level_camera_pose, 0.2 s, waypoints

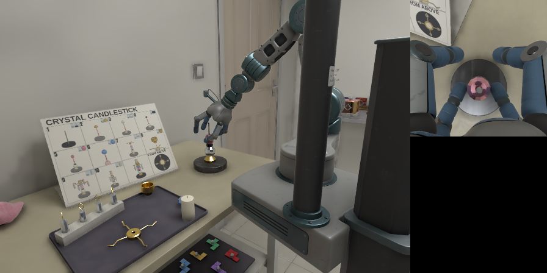R -11 270 992, -56 77 31, 82 45 36, 61, tips 0 -41 157, 39 0 157, 0 40 157, -40 0 157. Base. Camera 421, -1 28 96, 100 4 0
R497567498444577531582545536061t500500500i500500500m500500500r500500500 B500500500

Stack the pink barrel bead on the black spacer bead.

R497567498445577531582545536068t500498500i503500500m500503500r497500500
